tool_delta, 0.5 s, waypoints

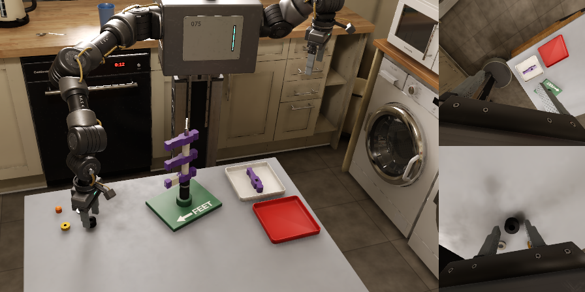R -322 1018 999, 0 100 0, -22 0 -97, 50. L 352 622 1344, 0 100 0, -44 0 -90, 110. Camera 1050, 4 58 81, 100 -7 0

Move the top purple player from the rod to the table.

R606455361520540457500 L500499500
